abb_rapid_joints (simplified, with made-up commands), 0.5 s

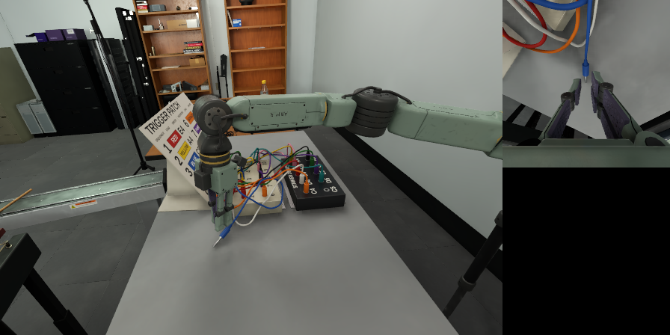R joints 10 99 -92 42 -80 91 154, 911 163 73, 4 9 -100, -86 52 1, 17. Torso joints 599. Base. Camera 721 558 447, 22 -84 -49, -97 -22 -6
MoveAbsJ [9.5,99.4,-91.5,42.2,-79.5,91.3,154.2], v10, fine, tool0;
g_MoveTo 17.0;
Set_torso [599.2];
Set_base [0.0,0.0,0.0];

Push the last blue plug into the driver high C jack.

MoveAbsJ [13.5,97.6,-91.7,48.5,-80.0,88.0,155.7], v60, fine, tool0;
Set_base [0.2,-0.1,0.0];
